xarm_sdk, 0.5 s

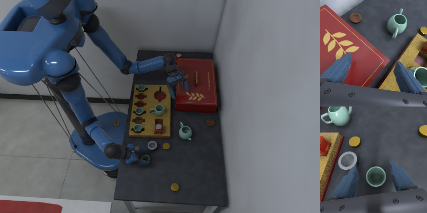R 434 -404 75, 68 21 -71, 29 -96 0, 68. L 620 5 133, 35 -54 -76, -84 -55 0, 94. Base. Camera 558 -911 1313, -4 56 -82, 100 6 -1
right.set_servo_cartesian([434.2, -403.7, 74.8, -179.6, -45.1, 16.3])
right.set_gripper_position(613)
left.set_servo_cartesian([620.4, 4.7, 133.3, -179.8, -40.1, -57.0])
left.set_gripper_position(846)
base.move(0.0, 0.0, 0.0)

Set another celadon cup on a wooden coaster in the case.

right.set_servo_cartesian([436.0, -401.7, 58.1, -179.7, -45.0, 16.4])
left.set_servo_cartesian([621.4, 6.7, 132.4, -180.0, -40.2, -56.9])
base.move(0.1, 0.4, 0.0)
